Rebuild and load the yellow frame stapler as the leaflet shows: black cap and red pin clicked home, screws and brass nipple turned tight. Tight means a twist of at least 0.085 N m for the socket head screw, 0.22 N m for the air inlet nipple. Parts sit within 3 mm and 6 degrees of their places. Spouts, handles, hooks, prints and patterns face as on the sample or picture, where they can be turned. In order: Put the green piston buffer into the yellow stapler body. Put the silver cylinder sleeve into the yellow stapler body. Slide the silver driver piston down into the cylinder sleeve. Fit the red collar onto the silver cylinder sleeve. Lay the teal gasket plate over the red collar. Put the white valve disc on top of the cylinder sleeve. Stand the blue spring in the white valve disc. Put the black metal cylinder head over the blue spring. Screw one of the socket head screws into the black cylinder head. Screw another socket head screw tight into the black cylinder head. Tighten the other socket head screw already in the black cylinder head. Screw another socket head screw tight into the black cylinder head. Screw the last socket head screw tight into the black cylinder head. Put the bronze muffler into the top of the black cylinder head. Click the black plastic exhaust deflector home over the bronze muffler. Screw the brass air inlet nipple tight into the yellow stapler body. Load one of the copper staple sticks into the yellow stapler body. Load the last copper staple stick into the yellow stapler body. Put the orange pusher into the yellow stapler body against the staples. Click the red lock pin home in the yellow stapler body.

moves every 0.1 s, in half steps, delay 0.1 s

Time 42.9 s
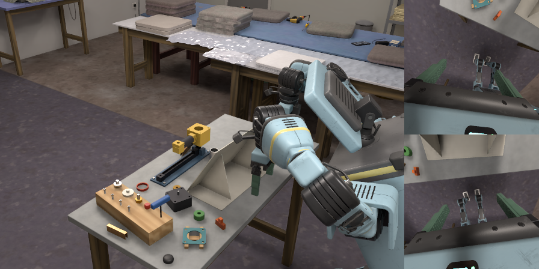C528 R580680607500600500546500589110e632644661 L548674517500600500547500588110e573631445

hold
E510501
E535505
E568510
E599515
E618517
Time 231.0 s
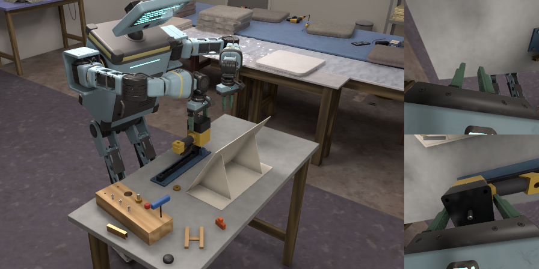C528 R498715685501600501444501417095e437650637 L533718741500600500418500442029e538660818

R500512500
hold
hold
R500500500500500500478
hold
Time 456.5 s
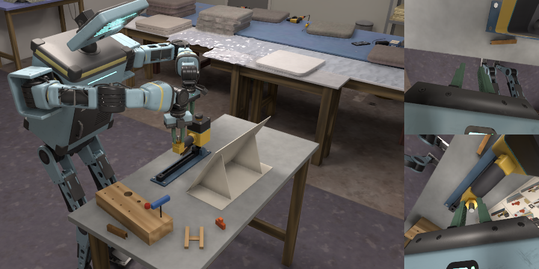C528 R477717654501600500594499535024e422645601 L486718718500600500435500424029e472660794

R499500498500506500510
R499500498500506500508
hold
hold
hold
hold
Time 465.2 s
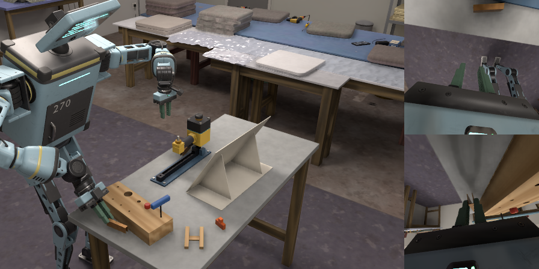C528 R423738551560574470544500590012e327658543 L458718714500600500436500423029e443660790

R514426522502464499500
R521444535500464500500
R527464549500464500500
R533482564500464500500e536478504
R540498576500462500500e552482506
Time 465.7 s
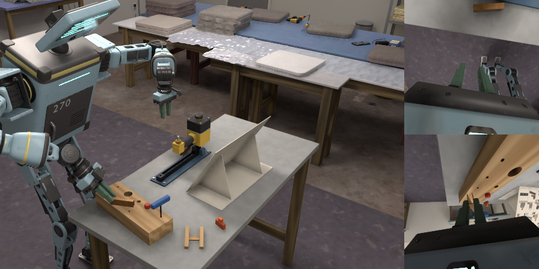C528 R427720559566574492512500599012e322649543 L458718714500600500436500423029e443660790

R545510588500462500500e565488510
R549514592499462498500
R548518595500462500500e571506516
R547516593500460500500
R547516593500460500500e576504527
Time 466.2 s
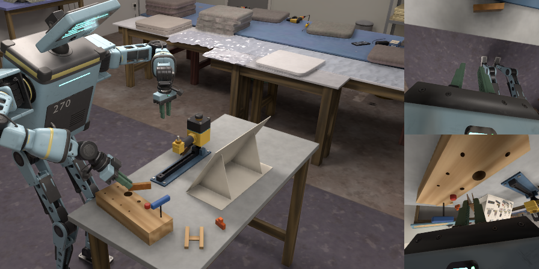C528 R439723583565574516476500597012e340647546 L458718714500600500436500423029e443661790

R547514593500462500500e576510531
R545516594500462500500
R543518595500460500500
R545516594502460499500
R542518591502462499500
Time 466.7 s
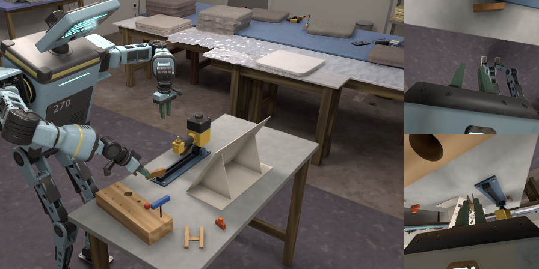C528 R451727609555575538442500582012e361651555 L458718714500600500436500423029e443660790

R541520589499462498500
R537522578499466498500
R527528560500474500500
R517528536500484500500
R507524517
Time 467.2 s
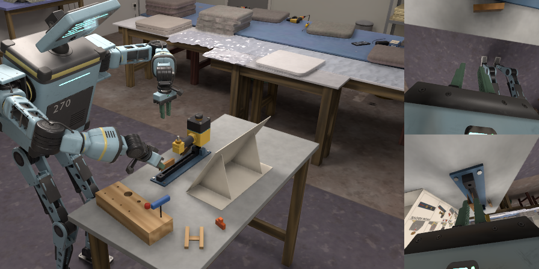C528 R462733631540574554420500559012e375666567 L458718714500600500436500423029e443660790

R502516506499498498500
R500508500
hold
hold
R500500500
hold
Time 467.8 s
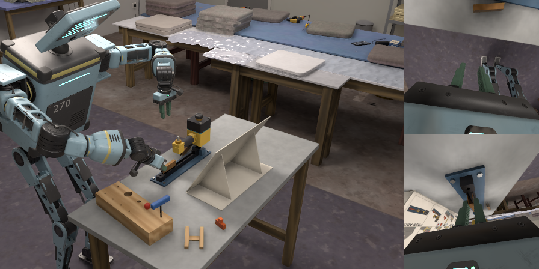C528 R463737633538574555418501557012e376670570 L458718714500600500436500423029e443660790

hold
R504504509
R507506517503500501500
R505508513
R503506503
R502504499
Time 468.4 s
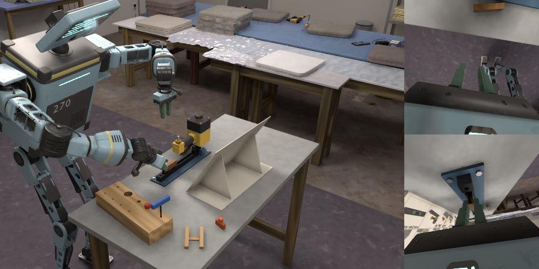C528 R464738635538574556418500557012e378671572 L458718714500600500436500423029e443660790

hold
R503502497
R503504497
R502510499
R499514503
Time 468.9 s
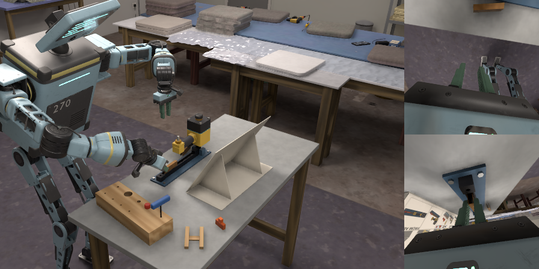C528 R464739635538574556418500557012e378672572 L458718714500600500436500423029e443660790

R498512501
hold
R500500500
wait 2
R506500508
R514500518
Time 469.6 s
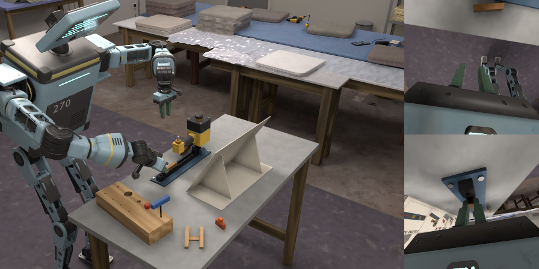C528 R464741635538574556418500557012e378673573 L458718714500600500436500423029e443660790

R522500532
R528498541
R531498543
R531498543
R530500542
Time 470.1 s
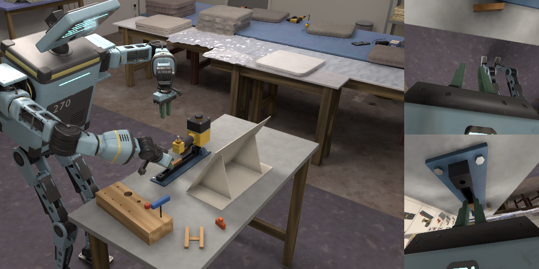C528 R470741644538574556418500557012e384675581 L458718714500600500436500423029e443660790

R526500537
R518500527
R511500517
R508500508
hold
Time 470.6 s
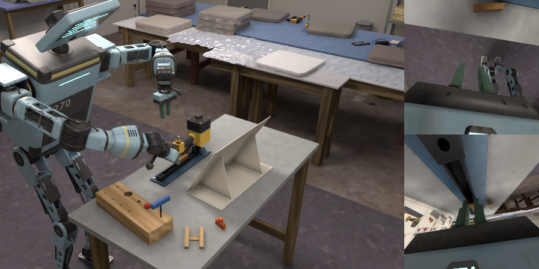C528 R476741652538574556418500557012e389676590 L458718714500600500436500423029e443660790

hold
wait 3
R499500498
hold
hold
hold
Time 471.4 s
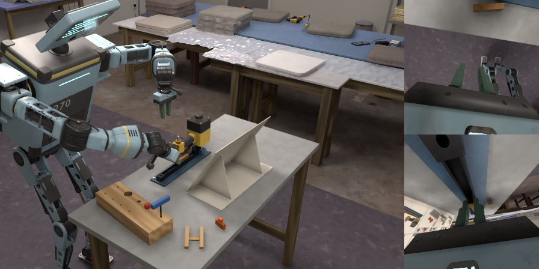C528 R476741653538574556418500557012e389676590 L458718714500600500436500423029e443660790

R500500500500500500510 L500500500500500500493
R500500500500500500508
hold
hold
R495494493 L502496499497506499500
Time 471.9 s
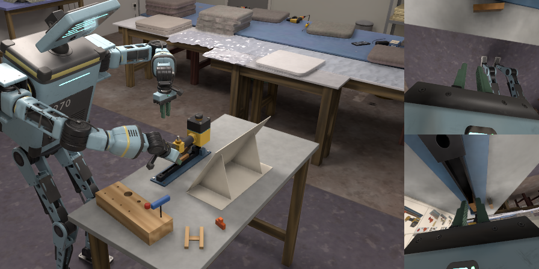C528 R476741653538574556418500557020e389676590 L458718714500600500436500423022e443660790

R488484481 L506488498493516494500
R479472470e485466459 L508484494488524492500
R471462460e479460448 L514490492486530493500
R471458462498500501500 L520500490484532493500
R478462472493500505500 L525508487482534494500
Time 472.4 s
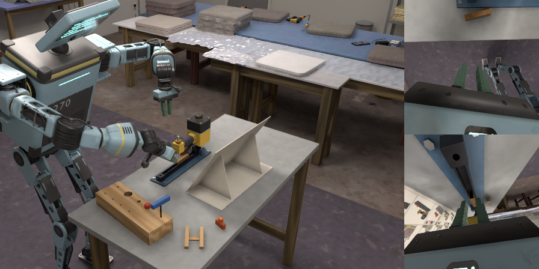C528 R471734645538574555418500557020e386670582 L461716713504599490422497438022e441659793

R473466472490500508500 L527514487481534495500
R457470459487500510500 L527518487481532495500
R436478440485500511500 L526522485481532497500
R423486428483500511500 L526524485481534497500
R417492424484500513500 L528526484481534497500
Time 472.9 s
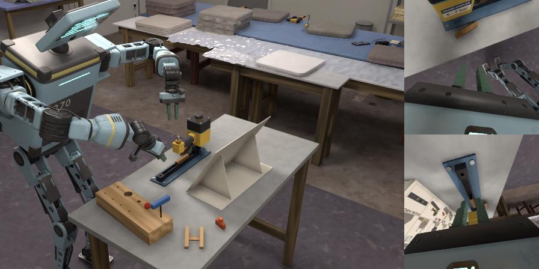C528 R459726633533583546418500557020e380657572 L468721709502596471406492466022e438659795

R416492422482500514500 L531526485481532497500
R416492422482498514500e446454458 L531526485479532496500
R416492422484498513500e443456461 L529526486479534496500
R415492420484500513500 L527526487481534497500
R415492420482500514500 L527526487481534497500
